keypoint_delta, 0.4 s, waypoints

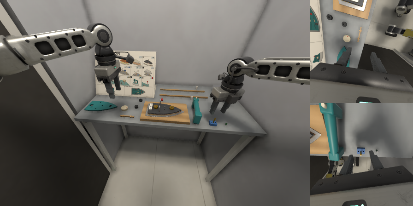R 298 330 363, 0 100 1, 99 0 15, 47. L -175 240 392, 0 100 0, -9 0 -100, 58. Base. Camera 412, 0 61 79, 100 0 0

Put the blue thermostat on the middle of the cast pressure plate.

R496526490501499519501499481 L500500500
